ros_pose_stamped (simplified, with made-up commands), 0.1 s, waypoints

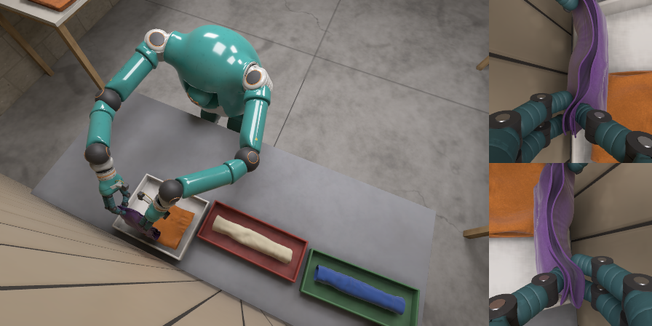R 729 -13 170, 47 36 -81, 87 0 50, 0, tips 0 -8 147, 12 8 148, -12 7 148. L 732 103 173, 46 -36 -81, -87 1 -50, 0, tips 0 11 147, 12 -6 148, -12 -7 148. Base. Camera 756 482 1116, -38 -16 -91, -43 90 2
right_pose: {position: {x: 0.7292, y: -0.0129, z: 0.1696}, orientation: {x: 0.638, y: 0.704, z: 0.307, w: 0.053}}
right_gripper: {position: 0.0000}
right_thumb: {thumb_x: 0.0000, thumb_y: -0.0084, thumb_z: 0.1466}
right_index: {index_x: 0.0115, index_y: 0.0079, index_z: 0.1477}
right_middle: {middle_x: -0.0115, middle_y: 0.0075, middle_z: 0.1479}
left_pose: {position: {x: 0.7317, y: 0.1029, z: 0.1728}, orientation: {x: -0.635, y: 0.709, z: -0.302, w: 0.055}}
left_gripper: {position: 0.0003}
left_thumb: {thumb_x: 0.0000, thumb_y: 0.0107, thumb_z: 0.1473}
left_index: {index_x: 0.0115, index_y: -0.0063, index_z: 0.1481}
left_middle: {middle_x: -0.0115, middle_y: -0.0071, middle_z: 0.1479}
base: {forward: 0.0000, left: 0.0000, turn_left: 0.000}

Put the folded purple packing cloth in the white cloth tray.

right_pose: {position: {x: 0.7226, y: -0.0103, z: 0.1474}, orientation: {x: 0.633, y: 0.703, z: 0.318, w: 0.066}}
right_thumb: {thumb_x: 0.0000, thumb_y: 0.0062, thumb_z: 0.1400}
right_index: {index_x: 0.0115, index_y: -0.0035, index_z: 0.1431}
right_middle: {middle_x: -0.0115, middle_y: -0.0036, middle_z: 0.1432}
left_pose: {position: {x: 0.7253, y: 0.1060, z: 0.1506}, orientation: {x: -0.629, y: 0.710, z: -0.311, w: 0.066}}
left_gripper: {position: 0.0000}
left_thumb: {thumb_x: 0.0000, thumb_y: -0.0048, thumb_z: 0.1403}
left_index: {index_x: 0.0115, index_y: 0.0055, index_z: 0.1426}
left_middle: {middle_x: -0.0115, middle_y: 0.0045, middle_z: 0.1429}
base: {forward: -0.0002, left: -0.0002, turn_left: -0.001}
